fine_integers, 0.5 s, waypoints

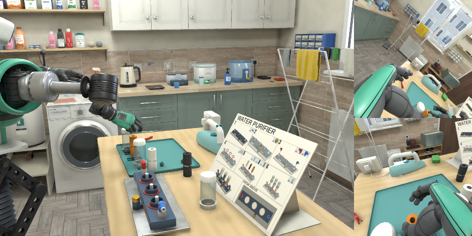R 522 -267 146, 64 26 -73, 36 -93 -1, 47, tips 15 16 124, 23 78 125, 6 77 126, -10 40 66, -22 38 59. L 495 95 366, 1 -96 -27, -100 -4 8, 96, tips 15 12 123, 21 -106 124, 4 -106 125, -13 -107 122, -28 -104 102. Base. Camera -580 -1316 570, 79 56 -24, 58 -82 -2
52239,-26676,14567,-27451,-5109,-10849,4709,1532,1564,12399,2343,7799,12520,634,7747,12560,-972,4030,6620,-2157,3846,5943,49460,9532,36572,14648,-13320,10222,9600,1506,1196,12310,2111,-10563,12425,398,-10617,12531,-1255,-10692,12153,-2811,-10437,10222,0,0,0

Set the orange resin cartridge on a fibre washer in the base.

51980,-26431,11099,-27453,-5114,-10840,4728,1541,1548,12399,2341,7815,12521,631,7697,12508,-974,4035,6634,-2139,3845,5945,49456,9516,36575,14650,-13324,10220,9600,1504,1195,12310,2112,-10562,12425,398,-10616,12531,-1257,-10692,12153,-2812,-10437,10222,5,4,-3
